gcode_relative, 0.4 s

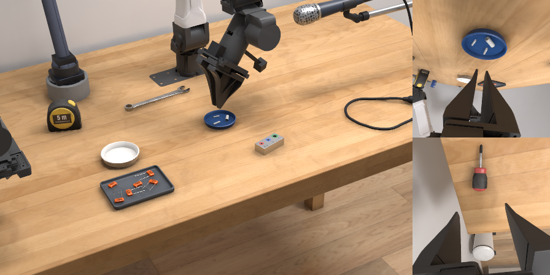R 400 -297 113, -8 -3 -100, 1 100 -3, 75. L 316 232 56, 7 -61 -79, 99 14 -2, 13. Camera 1432 -433 819, -73 41 -55, 51 86 -3

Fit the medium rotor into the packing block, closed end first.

T2 G91 G1 X1.2 Y1.5 Z2.1 A-9.3 B-2.5 C-2.5 S12.7
